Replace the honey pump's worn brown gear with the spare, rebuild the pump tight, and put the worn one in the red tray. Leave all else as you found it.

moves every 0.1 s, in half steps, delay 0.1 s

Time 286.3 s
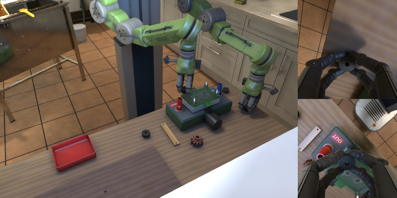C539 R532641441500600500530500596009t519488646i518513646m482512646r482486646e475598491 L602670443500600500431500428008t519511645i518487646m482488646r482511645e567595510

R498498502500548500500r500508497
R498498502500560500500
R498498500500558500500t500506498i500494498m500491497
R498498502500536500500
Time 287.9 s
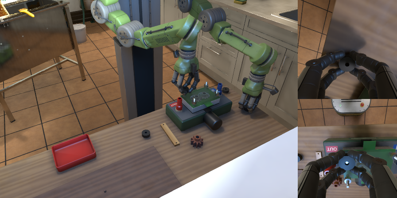C539 R532641441500600500589500546004t519488646i518509645m482511646r482489645e476601491 L602670442500600500431500428008t519511645i518487646m482488646r482511645e567595511

Rm500495498r500502499
Rt499499500i500502500m500499499r500498500 Li501509497
Rt499492500i500510501m500507500r500491501
Rt499488500i500515501m500513500r500486501
R498498502500502500500t500488501i500517502m500513501r500485502
Rt500492501i500514501m500510501r500487501
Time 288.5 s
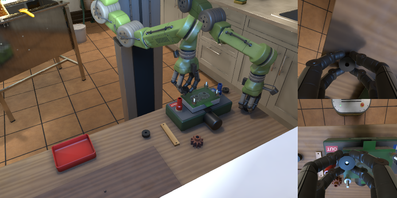C539 R532641441500600500589500545023t518479646i518518646m482519646r482481646e476601490 L602670443500600500431500428008t519511645i518487646m482488646r482511645e567595511

Rt500497500i500505500m500504500r500496500
Ri500501500m500501500
hold
Ri500499500r500501500
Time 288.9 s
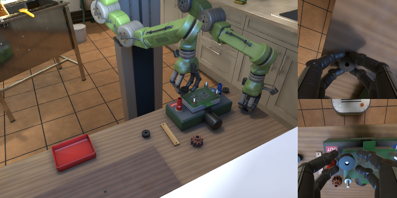C539 R532641441500600500589500545035t518475646i518525646m482525646r482474646e476601490 L602670443500600500431500428008t519511645i518487646m482488646r482511645e567595510

Ri500499500
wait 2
R498486502 L498488502
R494474498 L498472502
R479466486500492500500 L494448500500502500500
R458464469500482500500 L486428501500506500500
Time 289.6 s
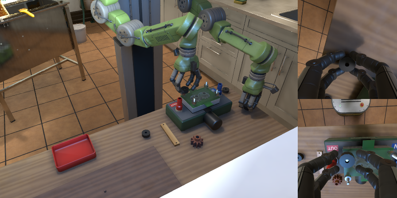C539 R531637440500600500589500546034t518475646i518525646m482525646r482475646e476598490 L602666443500600500431500428008t519511645i518487646m482488646r482511645e566593511

R438476452500474500500 L480412501500512500500
R424494441500468500500 L474406502500516500500
R421510440500464502500e479488488 L468404502500518500500e496480500
R425522441498464502500 L460408501502518500500
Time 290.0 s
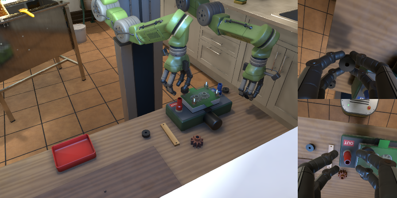C539 R517634429501600501578499563034t518475646i518525646m482525646r482475646e472594487 L598647443500600499424500435008t519511645i518487646m482488646r482511645e564587513

R432540445498464500500 L442422500502518500500
R436552451498464500500 L424442504502520502500
R440564454498464500500 L410464503502520502500
R445572458498466500500 L402480503502518500500
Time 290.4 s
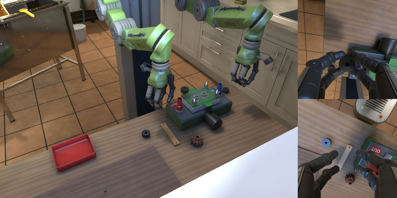C539 R503643417501600500557499582034t518475646i518525646m482525646r482475646e468597484 L584632443501600499416500446008t519511645i518487646m482488646r482511645e557582515

R449570462498468500500 L406490503500516500500e467500508
R455560465498472502500e493514482 L418494502500514502500e474510504
R468544476498480502500 L442496502500508502500e484508501
R483526485498486500500e498502496 L466496500500504502500e490504497
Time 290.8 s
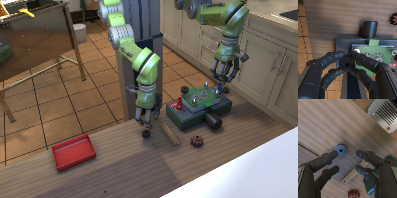C539 R492658409500600501538499593034t518475646i518525646m482525646r482475646e466600481 L565630443501600499410501456008t519511645i518487646m482488646r482511645e551584518

R494512494e498502496 L486500503
L496498504500502502500
hold
hold
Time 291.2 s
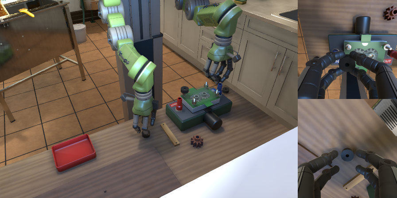C539 R491660407500600500534499594034t518475646i518525646m482525646r482475646e466601480 L562630442500600499410500457008t519511645i518487646m482488646r482511645e551584518

hold
hold
L500500502
hold
hold
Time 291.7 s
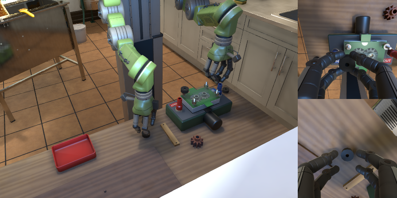C539 R491660407500600500534500594034t518475646i518525646m482525646r482475646e466601481 L562630442500600500410500457008t519511645i518487646m482488646r482511645e551584517

hold
L504506494500496500500
L507516483500494498500
L507524481500494498500
L505530486500496500500
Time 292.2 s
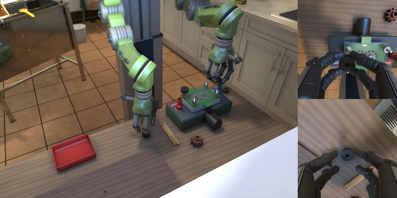C539 R491660407500600500534500594034t518475646i518525646m482525646r482475646e466601481 L563633440501600500411501455008t519511645i518487646m482488646r482511645e551585515

L504528494
L502522500
R500498504 L500512504
hold
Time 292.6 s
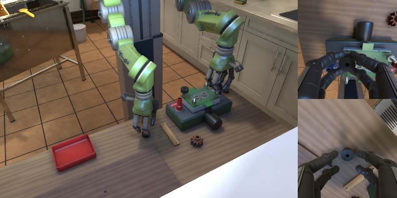C539 R491660407500600500534500594034t518475646i518525646m482525646r482475646e466601481 L564638438500600500411500454008t519511645i518488646m482488645r482511645e552587514

hold
hold
L500502502
L500506504500504500500
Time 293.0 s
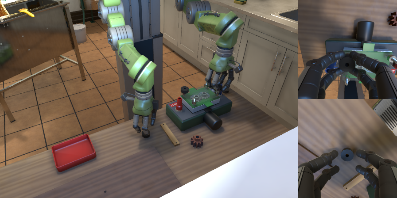C539 R491660407500600500534500594034t518475646i518525646m482525646r482475646e466601481 L564639438500600500411500454008t519511645i518488646m482488646r482511645e551587514

L500506504500510500500
L500506502500518500500
L500504502500538500500
L500500502500558500500
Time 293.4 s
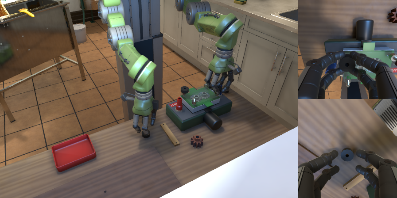C539 R491660407500600500534500594034t518475646i518525646m482525646r482475646e466601481 L564640438500600500407500464008t519511645i518488646m482488645r482512645e551589514

L500500502500580500500
L502500502500596500500
L502500502500604500500
L500500502500606500500
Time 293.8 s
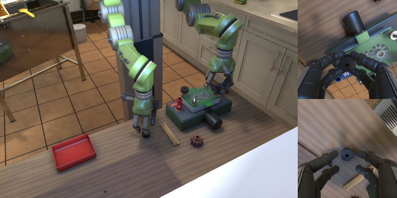C539 R491660407500600500534500594034t518475646i518525646m482525646r482475646e466601481 L564640438500600500403500525008t519511645i518488646m482489645r482512645e552591514

L500500502500608500500
L500500502500608500500
L500500502500606500500
L500500502502606500500
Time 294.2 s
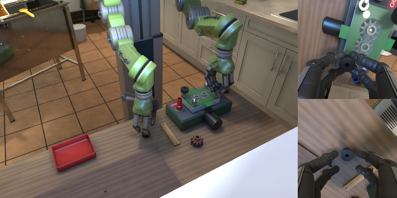C539 R491660407500600500534500594034t518475646i518525646m482525646r482475646e466601481 L564640438500600500451501587008t519511645i518488646m482489645r482512645e552595513

L500500502502606500500
L500500502500606500500
L500500502500606500500
L500500502500606500500
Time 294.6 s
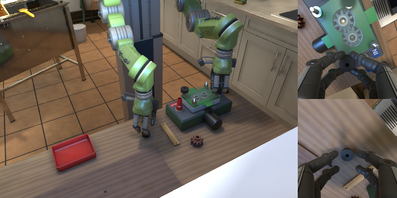C539 R491660407500600500534500594034t518475646i518525646m482525646r482475646e466601481 L564640438500600500527500596007t519511645i518488646m482489645r482512645e552597512

L500500502500606500500
L500500502500606498500
L500500502500606498500
L500500502502606500500e500502496
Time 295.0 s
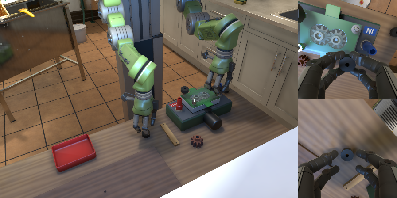C539 R491660407500600500534500594034t518475646i518525646m482525646r482475646e466601481 L564640438501600500588500548007t519511645i518488646m482489645r482512645e552600512

L500500502502606500500e500494498
L500500504500606500500
L500500504500608500500e502504500
Re500500498 L500500502500608500500e500496500
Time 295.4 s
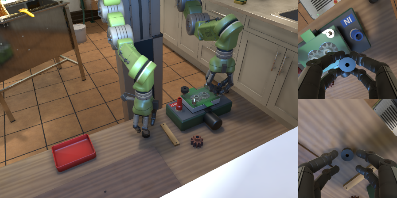C539 R491660407500600500534500594034t518475646i518525646m482525646r482475646e466600481 L564640438500600500596500471007t519511645i518488646m482489645r482512645e552600511

L500500504500606500500
L500500504500606500500
L500500502500608500500
L500500502500606500500
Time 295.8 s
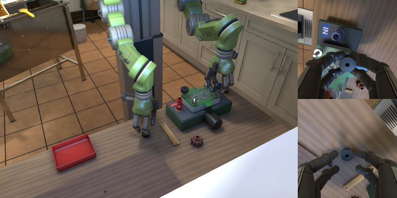C539 R491660407500600500534500594034t518475646i518525646m482525646r482475646e466600481 L564641438500600501546500411007t519511645i518488646m482489645r482512645e552601511

L500500504498606500500
L500500504500604500500t500496499i500507497m500508497r500492497
L502500502500590500500t500498499i500502499m500503499r500497499
L500500502500568500500t500501500i500499500m500499500r500501500
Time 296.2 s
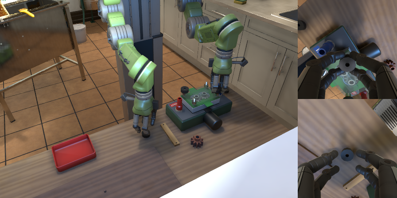C539 R491660407500600500534500594034t518475646i518525646m482525646r482475646e466600481 L564641438500600500471501404008t519512645i518488646m482489645r482512645e552604510

L500500504500538500500i500499500m500499500
Lt500502500i500498500m500498500r500502500
L502500502t500503500i500498500m500497500r500502500
Lt500506500i500494500m500493500r500506500
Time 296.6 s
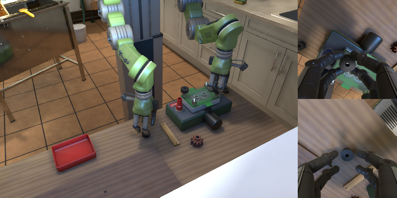C539 R491660407500600500534500594034t518475646i518525646m482525646r482475646e466600481 L564641438500600500449500414011t519513645i518486646m482487646r482514646e552605510

Lt499507501i500494501m500492501r500507501
R500498502500482500500 L500498502498480500500
R500498502500458500500 L500498502498454500500m500497501
R500498502500434500500 L498498504500428500500r500501500
